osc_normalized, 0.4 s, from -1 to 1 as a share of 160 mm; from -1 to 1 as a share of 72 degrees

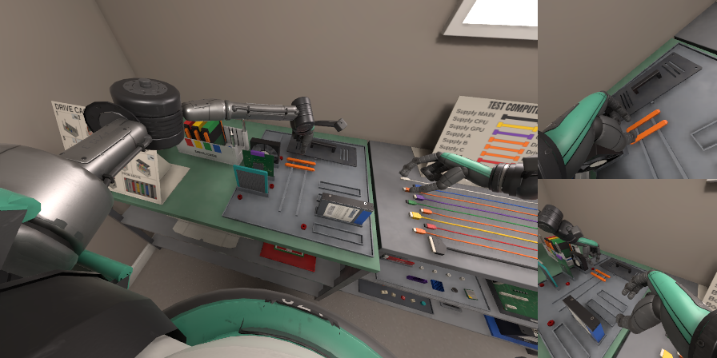R 481 -250 194, -9 61 -79, 95 30 12, 36, tips 15 21 125, 24 72 126, 7 72 126, -10 40 66, -21 39 60. L 620 46 120, -1 0 -100, -100 0 1, 9, tips 15 -30 124, 15 -63 125, 6 -44 74, -10 -40 66, -21 -39 59. Base. Head 17 49. Camera 88 22 563, 61 19 -77, 28 -96 -1

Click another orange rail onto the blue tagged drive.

[-0.236, -0.024, -0.261, 0.113, 0.101, -0.199, 0.24, 0.000, 0.000, 0.000, 0.000, 0.000, 0.000, 0.000, 0.000, 0.000, 0.000, 0.000, 0.000, 0.000, 0.000, 0.000, -0.003, 0.003, -0.383, 0.000, 0.000, 0.000, 0.82, 0.000, 0.000, 0.000, 0.000, 0.000, 0.000, 0.000, 0.000, 0.000, 0.000, 0.000, 0.000, 0.000, 0.000, 0.000, 0.000, 0.000, 0.000, 0.000, 0.000]
